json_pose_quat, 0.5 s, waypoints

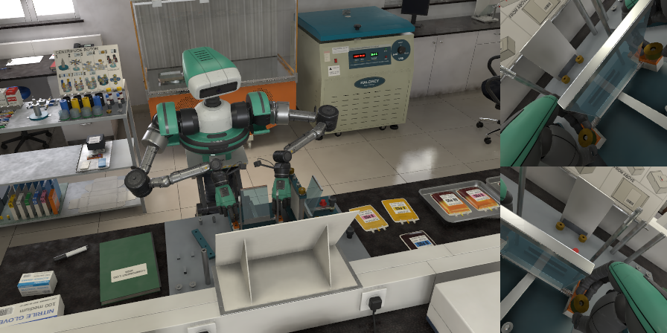R 415 8 84, 0 13 -99, 100 1 0, 23, tips 13 28 124, 24 66 125, 6 66 125, -10 40 62, -21 39 56. L 415 194 84, -9 3 -100, -94 32 9, 23, tips 17 -28 124, 24 -65 125, 6 -66 125, -9 -41 61, -22 -40 55. Base. Camera 1816 -170 1187, -84 15 -52, 20 98 -4
{"right": {"position": [0.415, 0.008, 0.084], "rotation": [0.044, -0.702, -0.709, -0.045], "gripper": 0.023, "thumb": [0.013, 0.028, 0.124], "index": [0.024, 0.066, 0.125], "middle": [0.006, 0.066, 0.125], "ring": [-0.010, 0.040, 0.062], "little": [-0.021, 0.039, 0.056]}, "left": {"position": [0.415, 0.194, 0.084], "rotation": [0.026, 0.581, -0.813, -0.038], "gripper": 0.023, "thumb": [0.017, -0.028, 0.124], "index": [0.024, -0.065, 0.125], "middle": [0.006, -0.066, 0.125], "ring": [-0.009, -0.041, 0.061], "little": [-0.022, -0.040, 0.055]}, "base": [0.000, 0.000, 0.000]}

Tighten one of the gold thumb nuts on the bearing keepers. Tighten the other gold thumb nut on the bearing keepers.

{"right": {"position": [0.416, 0.009, 0.083], "rotation": [0.057, -0.352, -0.934, -0.022], "thumb": [0.015, 0.029, 0.124], "index": [0.023, 0.066, 0.125], "middle": [0.006, 0.066, 0.124], "ring": [-0.010, 0.040, 0.066], "little": [-0.021, 0.039, 0.060]}, "left": {"position": [0.417, 0.193, 0.085], "rotation": [0.040, 0.860, -0.508, -0.024], "gripper": 0.024, "thumb": [0.016, -0.028, 0.124], "index": [0.023, -0.068, 0.125], "middle": [0.006, -0.067, 0.125], "ring": [-0.010, -0.040, 0.066], "little": [-0.021, -0.039, 0.059]}}
